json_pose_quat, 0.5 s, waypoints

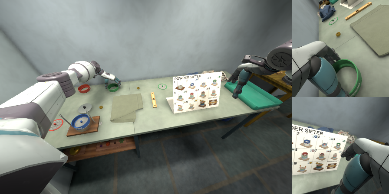R 751 -225 340, 0 0 -100, 100 0 0, 119, tips 21 -14 152, 30 130 154, 6 130 155. L 764 679 37, 1 0 -100, -59 80 -1, 111, tips 21 10 153, 30 -123 154, 6 -118 154. Base. Head 25 45. Camera 178 34 670, 65 30 -70, 42 -91 0
{"right": {"position": [0.751, -0.225, 0.340], "rotation": [0.000, 0.707, 0.707, 0.000], "gripper": 0.119, "thumb": [0.021, -0.014, 0.152], "index": [0.030, 0.130, 0.154], "middle": [0.006, 0.130, 0.155]}, "left": {"position": [0.764, 0.679, 0.037], "rotation": [0.004, -0.313, 0.950, -0.004], "gripper": 0.111, "thumb": [0.021, 0.010, 0.153], "index": [0.030, -0.123, 0.154], "middle": [0.006, -0.118, 0.154]}, "base": [0.000, 0.000, 0.000], "head": [0.429, 0.778]}

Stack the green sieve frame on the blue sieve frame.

{"left": {"position": [0.764, 0.679, 0.046], "gripper": 0.090, "thumb": [0.021, -0.006, 0.156], "index": [0.030, -0.111, 0.156], "middle": [0.006, -0.112, 0.154]}}
